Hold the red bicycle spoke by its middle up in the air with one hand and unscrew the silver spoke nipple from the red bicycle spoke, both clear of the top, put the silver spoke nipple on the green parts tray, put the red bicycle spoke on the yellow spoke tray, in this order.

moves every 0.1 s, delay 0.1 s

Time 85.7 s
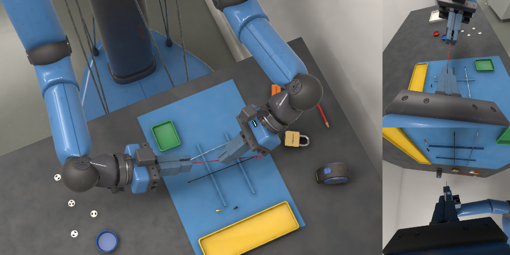C571 R497785325592534517467551579005e418779390 L514792329432559457471532590001e523777425

R500499500446480489500
R500499500446480490500
R500500500449482490510
R500500500469489494508
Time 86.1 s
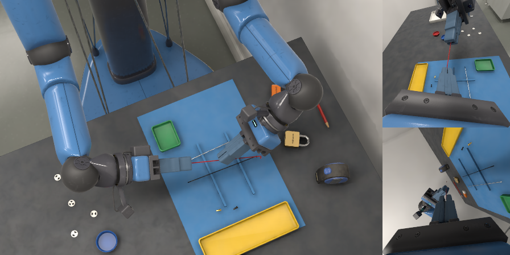C571 R497785325592534517465593505005e418779390 L514792329432559457471532590001e523777425

R500500500490497498500
hold
R500500501500500500500
hold
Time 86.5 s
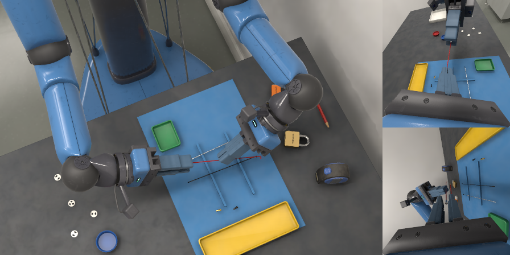C571 R497785325593534517469594485013e418779390 L514792329432559457471532590001e523777425

hold
R500499500
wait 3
R500500500523508504500
R500500500545517509500
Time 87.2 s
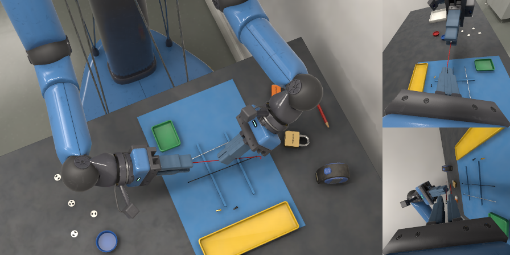C571 R497785325593534517467594491013e418779390 L514792329432559457471532590001e523777425

R500500500552519510500
R500500500554520510500
R499499500554520510500
R499499500553519510500
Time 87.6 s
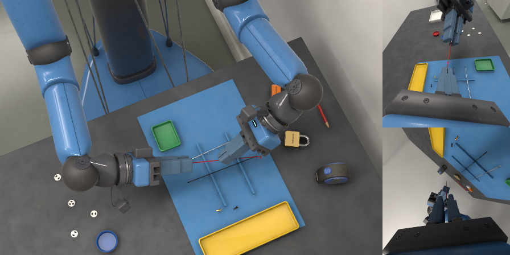C571 R497785325593534517465563569013e418779391 L514792329432559457471532590001e523777425

R500500500554519510500
R500500500554520511500
R500500501554519511500
R500500501554519510500
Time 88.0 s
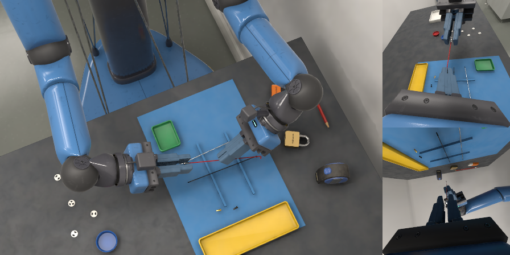C571 R497785325593534517488486598013e418779390 L514792329432559457471532590001e523777425

R500499500554520510500
R500499500553520510500
R500500500553519510500
R500500500554519510500
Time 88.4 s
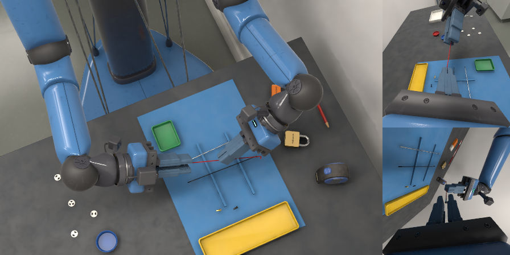C571 R497785325593534517520419555013e418779390 L514792329432559457471532590001e523777425

R500500500554520511500
R499500500554520511500
R499499500553519510500
R500499500553519510500
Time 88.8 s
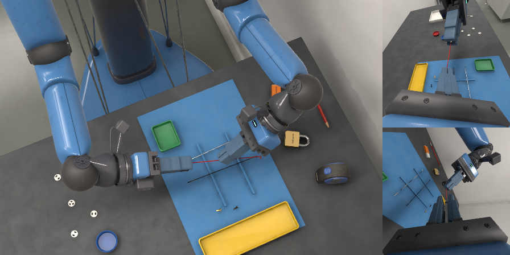C571 R497785325592534517538412471013e418779390 L514792329432559457471532590001e523777425

R500500500553520510500
R500500501554520510500
R500500501554520510500
R500500500553520510500
